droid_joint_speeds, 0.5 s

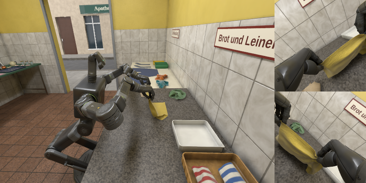R joints 123 51 -87 132 -122 72 -107, 486 -108 166, 38 11 -92, 88 26 39, 0, tips 13 39 125, 22 49 125, 5 50 126, -12 47 122, -28 49 109. L joints 114 51 -80 132 55 -76 79, 487 103 153, 34 -20 -92, -92 14 -37, 0, tips 13 -42 124, 21 -51 126, 1 -51 126, -13 -47 121, -28 -49 110. Torso joints 172. Base. Camera 381 -968 604, 1 91 -41, 100 -3 -3

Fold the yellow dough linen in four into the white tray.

[0.03, 0.12, 0.12, -0.08, 0.24, -0.30, -0.40, 1.00, 0.000, 0.000, 0.000, 0.000, 0.000, 0.000, 0.000, 0.000, 0.000, 0.000, 0.000, 0.000, 0.000, 0.000, 0.000, 0.00, 0.00, 0.00, 0.00, 0.00, 0.00, 0.00, 1.00, 0.000, 0.000, 0.000, 0.000, 0.000, 0.000, 0.000, 0.000, 0.000, 0.000, 0.000, 0.000, 0.000, 0.000, 0.000, 0.000, 0.000, 0.000, 0.000]
